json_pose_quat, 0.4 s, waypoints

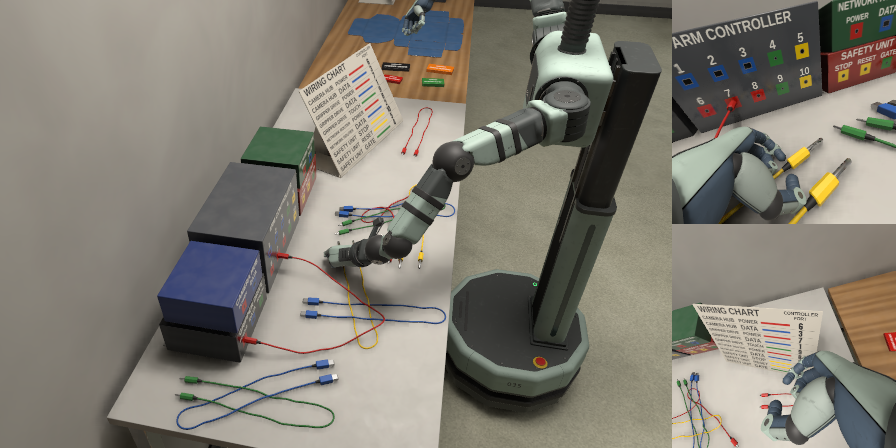R 480 -309 1158, -11 84 -53, 65 -35 -68, 14, tips 14 20 90, 14 58 91, 5 37 62, -8 34 56. L 569 383 799, 8 -56 -82, -99 -15 0, 12, tips 14 -22 91, 15 -57 91, 5 -37 63, -8 -34 56. Base. Camera 339 1475 1867, 17 -74 -65, -98 -21 -1
{"right": {"position": [0.480, -0.309, 1.158], "rotation": [0.467, -0.812, -0.328, -0.122], "gripper": 0.014, "thumb": [0.014, 0.020, 0.090], "index": [0.014, 0.058, 0.091], "middle": [0.005, 0.037, 0.062], "ring": [-0.008, 0.034, 0.056]}, "left": {"position": [0.569, 0.383, 0.799], "rotation": [0.196, 0.725, -0.621, 0.225], "gripper": 0.012, "thumb": [0.014, -0.022, 0.091], "index": [0.015, -0.057, 0.091], "middle": [0.005, -0.037, 0.063], "ring": [-0.008, -0.034, 0.056]}, "base": [0.000, 0.000, 0.000]}

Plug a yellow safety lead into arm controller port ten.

{"right": {"position": [0.480, -0.310, 1.158], "index": [0.014, 0.058, 0.092], "middle": [0.006, 0.036, 0.063]}, "left": {"position": [0.568, 0.382, 0.797]}}
